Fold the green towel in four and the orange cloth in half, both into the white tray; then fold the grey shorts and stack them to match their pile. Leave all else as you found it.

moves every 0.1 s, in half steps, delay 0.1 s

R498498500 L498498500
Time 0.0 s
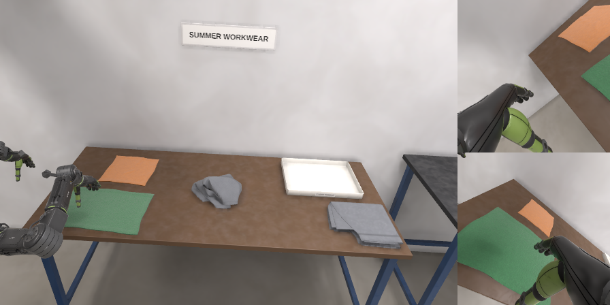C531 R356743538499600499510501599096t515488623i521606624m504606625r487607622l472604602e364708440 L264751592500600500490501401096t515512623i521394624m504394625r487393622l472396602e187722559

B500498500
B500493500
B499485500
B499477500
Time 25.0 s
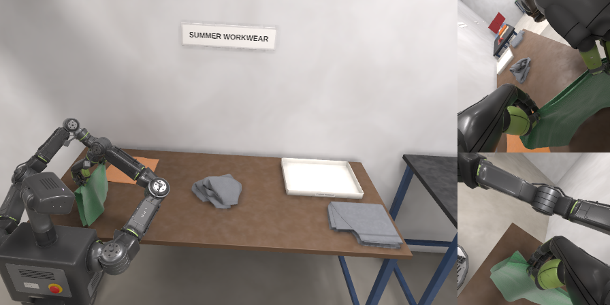C531 R354733548500600500401500511000t518545622i521561626m504558625r487554622l473555609e439722526 L358734594502599514401501511000t518453621i519438626m503445624r488448622l472445609e297722541

R490514498 L491516504500498500500
R485520501 L485522505498498501500
R482522500 L482522506
R480522499 L480524506496500499500
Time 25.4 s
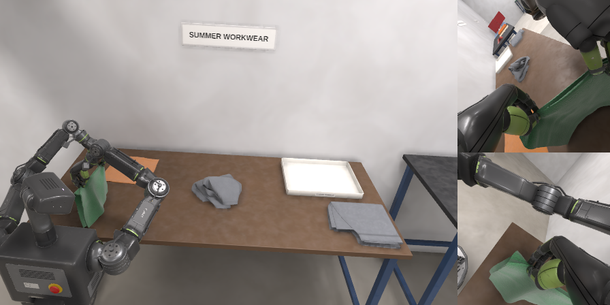C531 R351737548500600500401500511000t518545622i521561626m504558625r487554622l473555609e438723527 L355738595501599512401500511000t518453621i519438626m503445624r488448622l472445609e295725541

R476524498 L476524505496500499500
R472524498 L472526504
R469524499 L470526503498500501500
R465524500 L466524504e478510499
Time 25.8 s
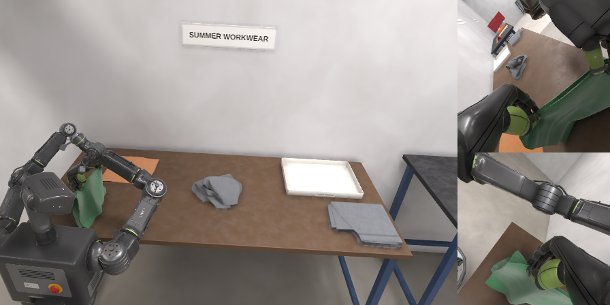C531 R345742549500600500401500511000t518545622i521561626m504558625r487554622l473555609e434725528 L350743596502600510401500511000t518453621i519438626m503445624r488448622l472445609e291729542

R463524500 L464524506498498500500
R461526499 L462524505498498500500
R459526501 L460526505498500501500
R461528501 L462528505498500501500
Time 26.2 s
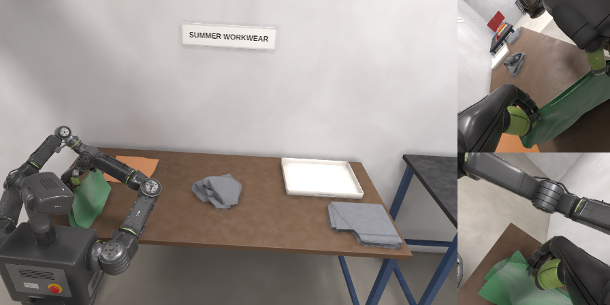C531 R337747550500600500401500511000t518545622i521561626m504558625r487554622l473555609e428727530 L342748597501600508401500511000t518453622i519438626m503445624r488448622l472445609e286732541

R461532499 L462532505
R461534499 L462534505498498500500
R461534499 L464534504496498499500
R463534500e474512504 L464534504
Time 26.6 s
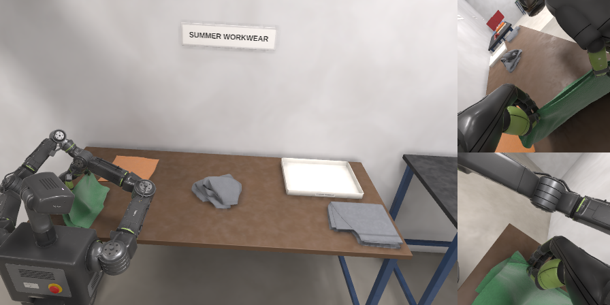C531 R329754551500600500401500511000t518545622i521561626m504558625r487554622l473555609e422730532 L333755598501600505401501511000t518453622i519438626m503445624r488448622l472445609e280736540

R463536500e472510504 L466534504498500501500
R463536500 L464536504
R466536498 L466536504498500501500
R466536498 L466536504
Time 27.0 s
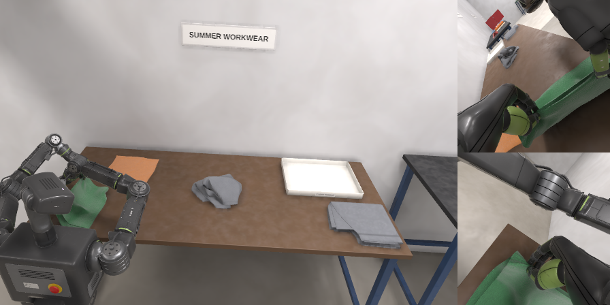C531 R321762551500600500401500511000t518545622i521561626m504558625r487554622l473555609e416732532 L326763598501600503401500511000t518453622i519438626m503445624r488448622l472445609e277740539

R466536498e471506501 L468534505498500500500
R466536498e471492500 L468536505
R467534499e474488498 L468534505
R469532499e474492498 L468532505498498501500
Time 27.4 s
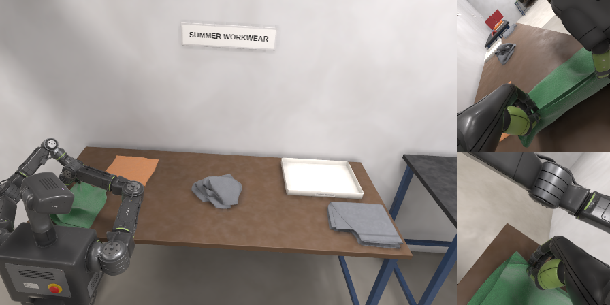C531 R314769552500600500401500511000t518545622i521561626m504558625r487554622l473555609e410732532 L318771599501600502401501511000t518453622i519438626m503445624r488448622l472445609e273744538

R469532499e469502499 L470532503
R472530498 L472530504
R472530498 L474528504
R474526498 L474526504
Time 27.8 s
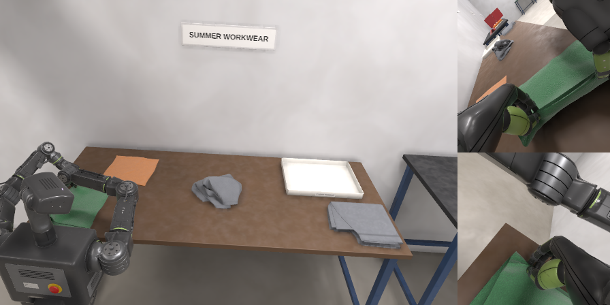C531 R308776553500600500401500511000t518545622i521561626m504558625r487554622l473555609e405733532 L312777600500600500401500511000t518453622i519438626m503445624r488448622l472445609e272747537

R474524496 L477524503
R476522497 L479522503
R478522497 L479520503
R480518497 L481516502
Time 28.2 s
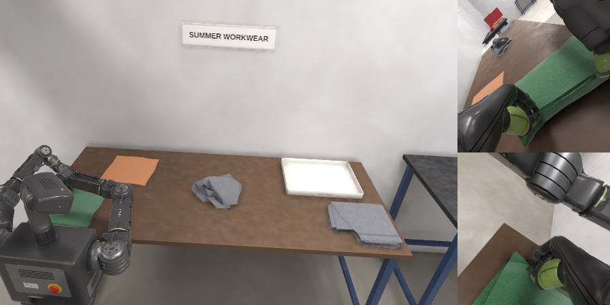C531 R303781554500600500401500511000t518545622i521561626m504558625r487554622l473555609e399736532 L307782600500600500401500511000t518453622i519438626m503445624r488448622l472445609e270748536

R484516496 L485514503
R491510494
L500502500
hold
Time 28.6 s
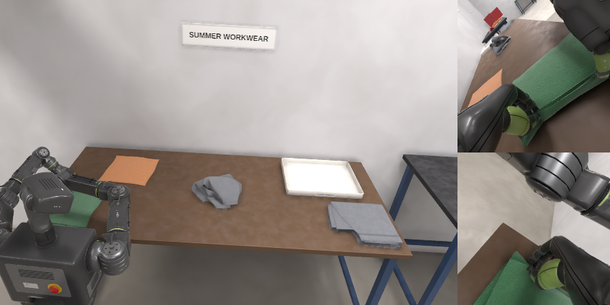C531 R300783554500600500401500511000t518545622i521561626m504558625r487554622l473555609e397738531 L305784601500600500401500511000t518453622i519438626m503445624r488448622l472445609e270749536

hold
Rt503531482 L500500500
R497498495t501522489i499481493m501492497r500501499l500502500 Lt501479489i501521492m501505498r500498500l500499500
Rt498504498i500491497m501498499r500504499l500505500 L500498500t498497498i502511496m501500500r500494500l500495500
R497498495t497488502i500501499m500504500r500508499l501507500 L500498500t497513503i501501499m501494502r500492500l500494500
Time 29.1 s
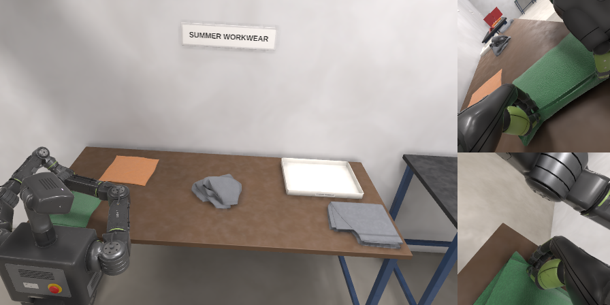C531 R300783554500600500401500511001t518544622i521561626m504558625r487556622l473557609e397738531 L304784601500600500401500511000t519454622i521438626m503444624r488446622l472444609e270749535

Rt497486502i499502499m500505500r500508500l500507500 L500498500t495516503i500500499m501492502r500491500l499491500
R499498498t497485502i499504499m500505500r500506500l500507500 L500498500t495517502i499499499m501492501r500493500l500493500
R499498498i500504500m500505500r500505500l499506500 L499498498t498511501i500496500m500494500r500494500l500493500
R499498498t500493500i500506500m500506500r500506500l500507500 L499498498t500505500i500496500r500495500l501495500
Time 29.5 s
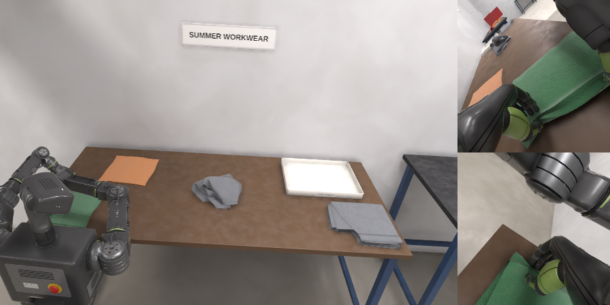C531 R299783554500600500401500511021t515528624i521564625m504564625r487564621l473566609e396738531 L304784601500600500401500511021t515472624i521437625m504436625r488436622l472434609e270749536

R499498498t500497500m500504500 L499498498t500503500i500495500m500496500r500495500l500495500
R498498500t501496500i500505500m500505500r500505500l500506500 L499496498t500503500i500494500m500495500r500495500l500495500
R498496500 L497494497t500504500i500495500r500495500l500495500
R499492498t500495500i500505500m500505500r500505500l500505500 L497492497t500504500i500495500m500496500r500496500l500495500
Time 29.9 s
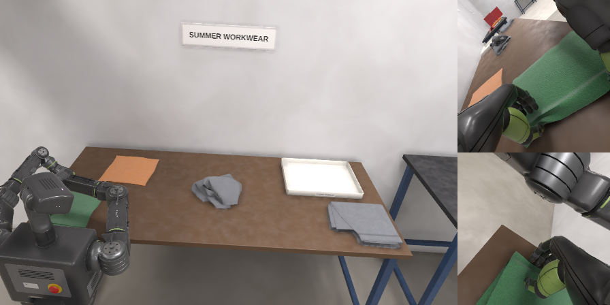C531 R298783554500600500401500511032t515524624i521570625m504570625r487571621l472573609e395738531 L303784601500600500401500510031t515476625i521430625m504430625r488430622l472428609e270749536

R499488498 L497490497t500504500i500496500m500496500r500496500l500496500
R496486499t500495500i500505500m500505500r500505500l500505500 L497486497t500505500i500496500m500495500r500496500l500496500
R496484499t500496500 L496482499t501505500i500496500m500495500r500496500l500496500
R499484498t500494500i500505500m500505500r500505500l500505500 L498482500t501505500i500496500m500496500r500495500l500496500e502484500
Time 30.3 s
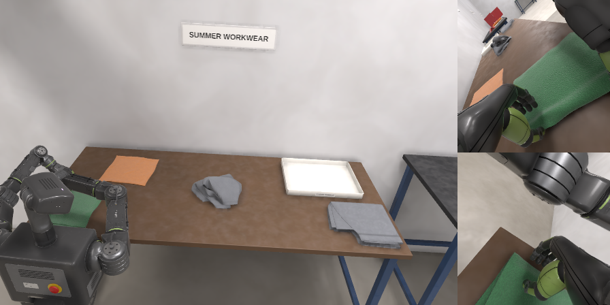C531 R297780554500600500401500511042t515518624i521575625m504576625r487576621l472578609e394737531 L302782601500600500401500510041t515481624i521425625m504425625r488425622l472423609e270747536

R499482498 L500482498t500504500i500496500m500496500r500495500l500496500
R500480498t500496500i500504500m500504500r501504500l500504500 L499480498500500500500t500504500i500496500m500496500r500496500l500496500
R505476497l500502500 L501476496t500503500i500497500
R511476496t500498500i500503500m500503500r500503500l500502500 L503474497t500503500i500497500m500497500r500497500l500497500
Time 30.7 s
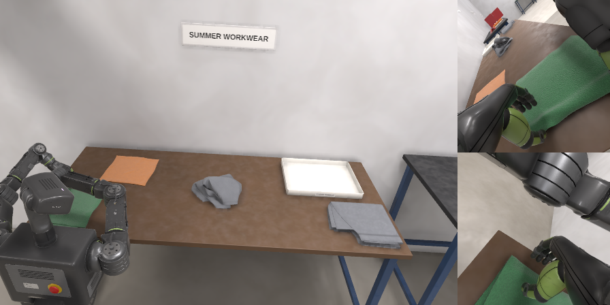C531 R297777554500600500401500511052t515514624i521580625m504580625r488581621l472583609e393735530 L301778601501600500401501511051t515486625i521420625m504420625r488420622l472418610e270745536

R518474494e514480501 L505472497r500498500
R524470493t500497500i500502500m500502500r500502500l500502500 L505470497t500503500i500497500m500498500r500497500l500497500
R530466493e526470502 L505466497i500498500
R535466490t500497500i500502500m500502500r500502500l500503500e535466500 L505462497t500503500i500497500m500498500r500498500l501498500
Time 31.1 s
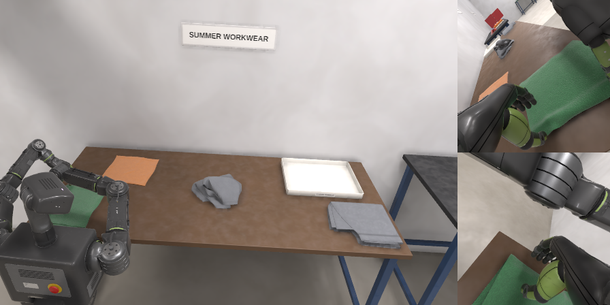C531 R302771553500600500401500511056t515511624i521582625m504583625r488583621l472585609e398730531 L302772601500600500401500511056t515489625i521417625m504418625r488417622l472414610e271741537

R540464489r500502500e535466500 L507460496m500498500
R540466489 L509460496i500499500r500499500
R526476494 L507474496
L503490497
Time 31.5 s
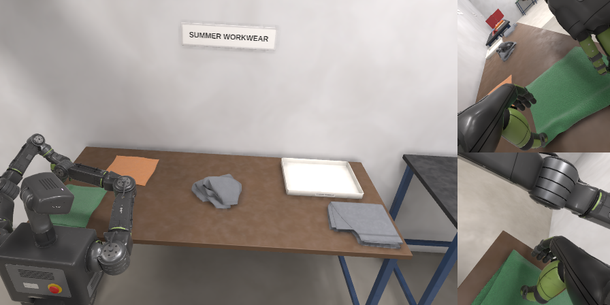C531 R309765551500600500401500511060t515509624i521584625m504584625r488585621l472587609e406724531 L304765601500600500401500511060t515491625i521416625m504416625r488415622l473413610e273737537

hold
hold
R503498497
hold
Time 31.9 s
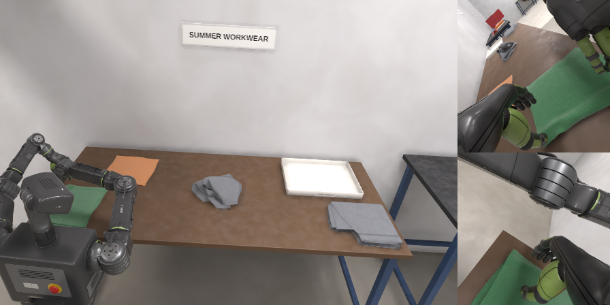C531 R309765551500600500401500511060t515509624i521584625m504584625r488585621l472587609e406724531 L303765601501600500401501511060t515491625i521416625m504416625r488415622l473413610e273737537

L505496497
hold
hold
L503498497
hold
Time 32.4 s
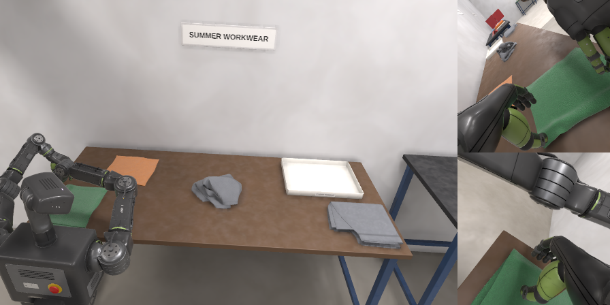C531 R309765551500600500401500511060t515509624i521584625m504584625r488585621l472587609e406724531 L304765601501600500401501511060t515491625i521416625m504416625r488415622l473413610e273737537

hold
R513498497t500501500i500499500m500499500r500499500l501498500 L517498496t500497500i500502500m500501500r500501500l500501500
R526500496m501500500r500497500l501496500 L536498494t501490500i500505500m500503500r500503500l500504500
R536500494t501509500i500495500m500498500 L551500493t500494500i500503500m500502500
